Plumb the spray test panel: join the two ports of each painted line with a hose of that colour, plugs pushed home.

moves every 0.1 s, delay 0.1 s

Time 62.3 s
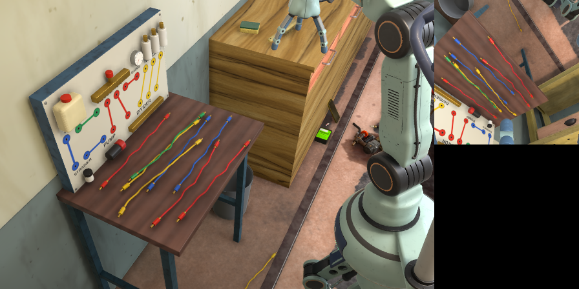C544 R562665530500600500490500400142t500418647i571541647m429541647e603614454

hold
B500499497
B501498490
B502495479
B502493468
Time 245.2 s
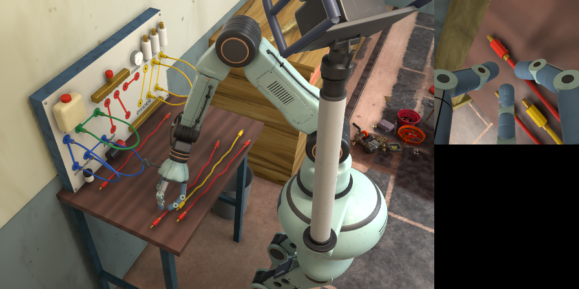C544 R462768453472579445536561570020t500482646i516509646m485509647e514640482

R493512487500498500500
R496512491
R498510496
R499507499
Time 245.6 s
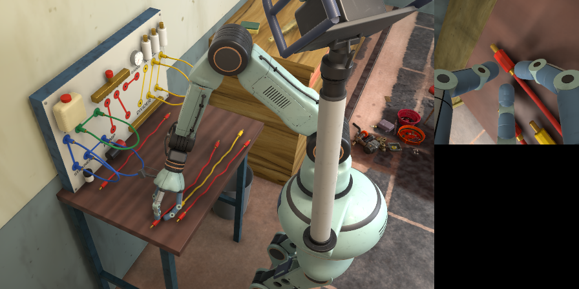C544 R459773448474579445534561571020t500482646i516509646m485509647e509644481

R499505499
hold
Rm499504501
Ri501504502
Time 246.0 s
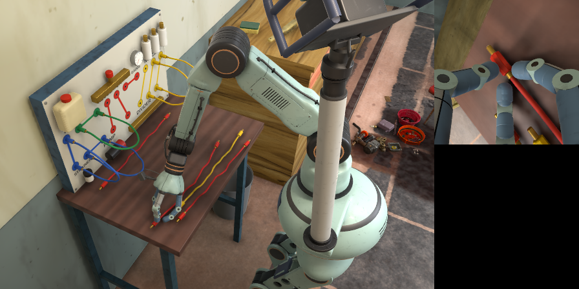C544 R459775448473579445534562571017t500482646i514506645m485506645e509645481

Rm499505501
Ri493498500m508498500
Ri491498499m510498498
hold
Ri497500500m502500500
Ri499501501
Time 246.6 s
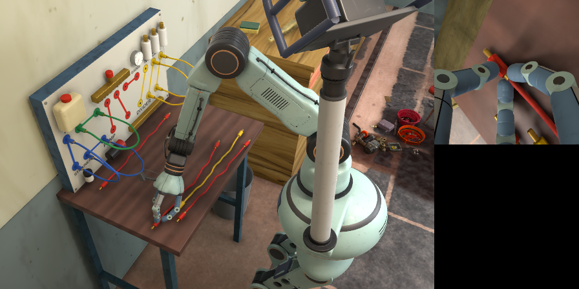C544 R459775447473579445534561571010t500482646i510504645m491504645e509645480

Rm501500501
Ri500501501
hold
hold
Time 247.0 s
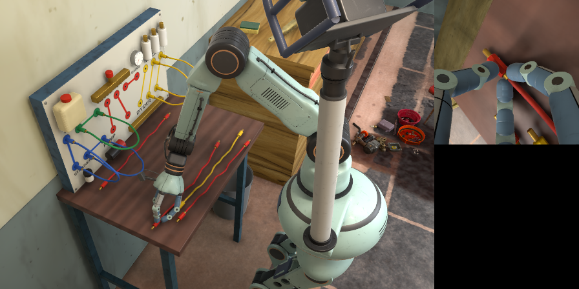C544 R459775447473579445534561571010t500482646i510503646m491503646e509645480

hold
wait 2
R500499499
R500495499
R500489500i499501500
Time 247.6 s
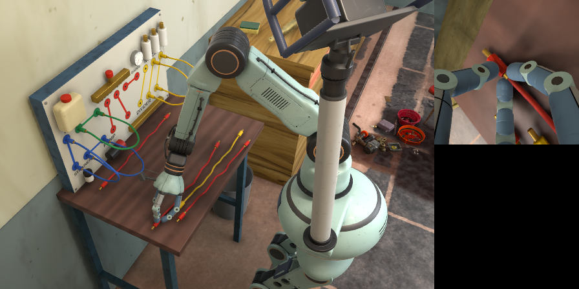C544 R459774447474579445534561571010t500482646i510504647m490504647e509644480

R500483503499501500500
R499481515493508497500
R497481528486515495500
R496483536482519494500
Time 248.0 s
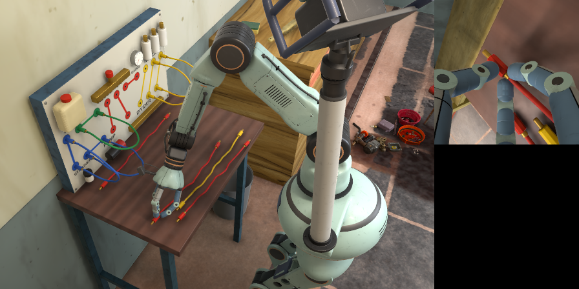C544 R459767451471576441541565564010t500482646i510504647m490504647e513641485

R496485538481521494500
R495484539481522494500
R493482539481522494500
R491479539481521494500
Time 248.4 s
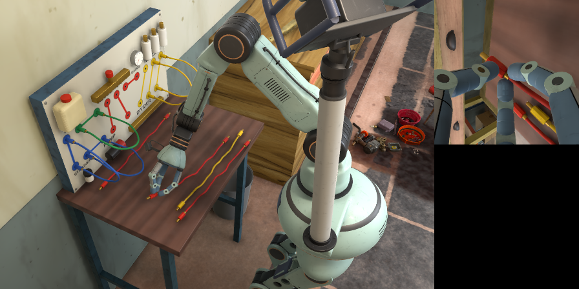C544 R456760468458561434563573527011t500482646i510504647m490504647e517642497

R490478540481521494500
R490477540481521495500
R490477540481521495500
R490476540481522495500
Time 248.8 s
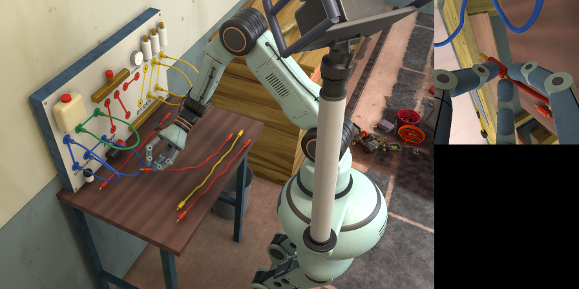C544 R451749485441547434572568485011t500482646i511504647m490504647e521643505

R489475540480521495500
R488474539480521495500
R487474539480521494500
R484472537480521495500
